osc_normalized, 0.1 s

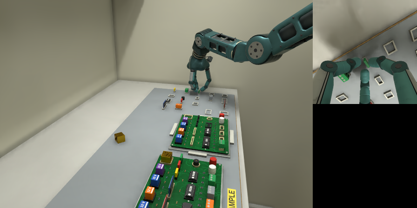R 379 -509 38, -7 2 -100, -25 97 3, 17, tips 0 -17 152, 14 8 151, -15 8 151. Base. Camera 560 524 388, 1 -92 -38, -100 -1 0

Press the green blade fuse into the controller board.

[-0.001, 0.000, -0.007, 0.000, 0.000, 0.000, 0.71, 0.000, 0.000, 0.000, 0.000, 0.000, 0.000, 0.000, 0.000, 0.000, 0.000, 0.000, 0.000]
